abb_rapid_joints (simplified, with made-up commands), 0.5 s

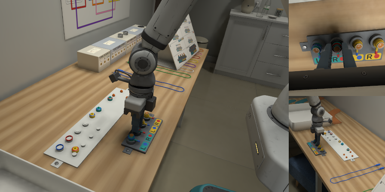R joints -13 37 119 0 24 18, 506 102 38, 0 0 -100, -9 -100 0, 19. Torso joints 439. Base. Camera 375 597 464, 20 -83 -52, -95 -29 10
MoveAbsJ [-12.9,37.3,118.6,-0.1,24.2,17.9], v10, fine, tool0;
g_MoveTo 19.2;
Set_torso [439.0];
Set_base [0.0,0.0,0.0];

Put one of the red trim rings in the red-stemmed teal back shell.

MoveAbsJ [-12.8,37.4,118.6,-0.1,24.1,17.8], v10, fine, tool0;
g_MoveTo 34.2;
Set_base [0.2,0.0,0.0];
